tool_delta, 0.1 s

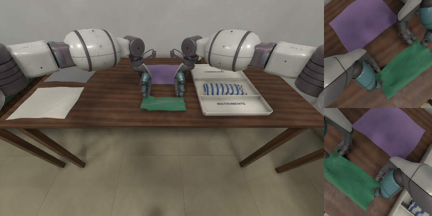R 105 485 542, 0 76 -65, -16 64 75, 25, tips 21 35 153, 30 81 154, 6 80 154. L -93 482 531, 0 76 -65, -16 -64 -75, 25, tips 21 -35 153, 30 -81 155, 6 -81 155. Base. Head 0 49. Camera 1321, 0 75 66, 100 0 0

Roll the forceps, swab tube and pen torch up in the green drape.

R499507489500500500501t500500500i500500500m500502500 L499494488500500500501t500500500i500500500m500500500 B500500500 E500500
